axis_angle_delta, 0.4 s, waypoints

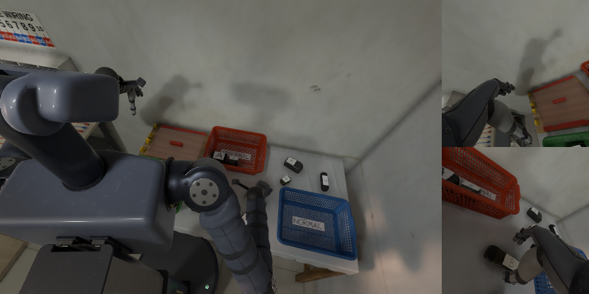R 268 -449 828, -1 0 -100, 81 -58 -1, 69, tips 15 5 124, 24 88 125, 6 89 126, -9 41 66, -22 40 59. L 542 94 1167, 0 0 -100, -100 0 0, 96, tips 15 12 123, 21 -106 124, 4 -106 125, -13 -107 122, -28 -104 102. Base. Camera -150 -250 1780, 60 -2 -80, -1 -100 2

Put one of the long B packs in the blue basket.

right position: 0.0 0.0 -1.4; rotation: -0.85 0.36 0.39 0.3; gripper: 6.9; thumb: 0.0 -0.1 0.0; index: 0.0 0.0 0.0; middle: 0.0 0.0 0.0; ring: 0.0 0.0 0.0; little: 0.0 0.0 0.0
left position: 0.0 0.0 0.0
base: 0.0 0.0 0.0
